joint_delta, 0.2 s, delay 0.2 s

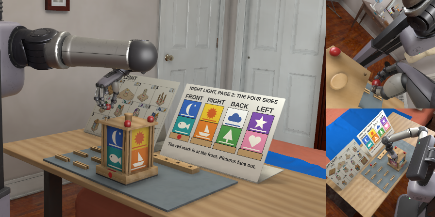R joints 112 91 66 122 -57 -99 -106, 280 -261 232, 2 0 -100, -76 65 -1, 14, tips 13 24 104, 20 49 105, 5 51 105, -8 36 47. Torso joints 828. Base. Camera -1083 -877 526, 94 29 -20, 31 -95 4

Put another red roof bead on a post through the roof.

R500579491552470474492487t501512496i499494498m500495497r500500500 T496 B500500500
